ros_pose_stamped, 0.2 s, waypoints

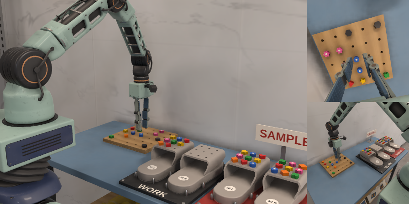R 582 55 76, -1 -1 -100, -100 -1 1, 32. Base. Camera -497 -849 536, 76 60 -25, 61 -79 -1
pose: {position: {x: 0.5817, y: 0.0546, z: 0.0758}, orientation: {x: 0.711, y: -0.703, z: -0.001, w: 0.010}}
gripper: {position: 0.0320}
base: {forward: 0.0000, left: 0.0000, turn_left: 0.000}

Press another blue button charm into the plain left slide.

pose: {position: {x: 0.5897, y: 0.0665, z: 0.0638}, orientation: {x: 0.712, y: -0.703, z: 0.000, w: 0.005}}
base: {forward: 0.0001, left: -0.0001, turn_left: 0.000}
